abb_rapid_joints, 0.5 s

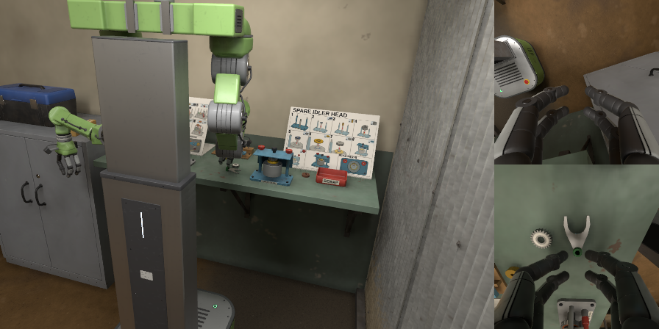R joints -12 -33 63 77 143 134 -39, 396 -79 47, -2 21 -98, -100 -7 0, 24, tips 18 -20 146, 18 20 146, -18 21 147, -18 -20 147. L joints 80 -16 49 69 136 125 -54, 146 572 -12, 0 0 -100, 34 94 0, 24, tips 19 20 146, 18 -20 147, -18 -20 147, -18 19 147. Torso joints 737. Base. Camera -989 -559 626, 89 25 -37, 28 -96 4
T_ROB_R: MoveAbsJ [-11.6,-33.0,63.1,77.5,142.9,134.0,-38.5], vmax, fine, tool0;
T_ROB_R: g_MoveTo 24.1;
T_ROB_R: Set_thumb [18.3,-19.8,146.4];
T_ROB_R: Set_index [18.4,20.3,146.4];
T_ROB_R: Set_middle [-18.4,20.5,146.7];
T_ROB_R: Set_ring [-18.4,-20.0,146.6];
T_ROB_L: MoveAbsJ [80.2,-16.5,48.6,68.6,136.0,125.5,-54.5], vmax, fine, tool0;
T_ROB_L: g_MoveTo 23.6;
T_ROB_L: Set_thumb [18.7,19.8,146.4];
T_ROB_L: Set_index [18.4,-19.8,146.6];
T_ROB_L: Set_middle [-18.4,-19.6,146.6];
T_ROB_L: Set_ring [-18.4,19.3,146.8];
Set_torso [737.3];
Set_base [0.0,0.0,0.0];

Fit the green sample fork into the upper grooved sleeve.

T_ROB_R: MoveAbsJ [-12.8,-31.5,58.0,77.9,146.5,128.1,-34.2], vmax, fine, tool0;
T_ROB_R: g_MoveTo 22.1;
T_ROB_R: Set_thumb [18.3,-17.8,146.4];
T_ROB_R: Set_index [18.4,18.3,146.4];
T_ROB_R: Set_middle [-18.4,17.5,146.7];
T_ROB_R: Set_ring [-18.4,-17.0,146.6];
T_ROB_L: g_MoveTo 23.4;
T_ROB_L: Set_thumb [17.9,20.0,146.6];
T_ROB_L: Set_index [18.4,-19.9,146.4];
T_ROB_L: Set_middle [-18.4,-19.7,146.9];
T_ROB_L: Set_ring [-18.4,19.7,147.1];
Set_base [0.1,0.2,0.0];
